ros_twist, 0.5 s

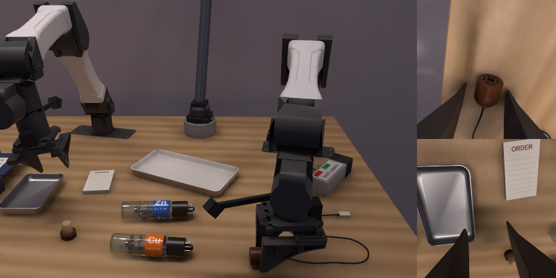R 429 -219 887, -2 12 -99, -37 92 12, 54. L 540 252 818, 1 0 -100, -97 -24 -1, 54. Camera 1096 294 1299, -88 -22 -42, -23 97 -1

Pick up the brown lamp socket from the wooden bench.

right_twist: {linear: {x: 0.000, y: 0.000, z: 0.000}, angular: {x: 0.00, y: 0.00, z: 0.00}}
right_gripper: {position: 0.054}
left_twist: {linear: {x: 0.000, y: 0.000, z: -0.009}, angular: {x: 0.00, y: 0.00, z: 0.00}}
left_gripper: {position: 0.054}
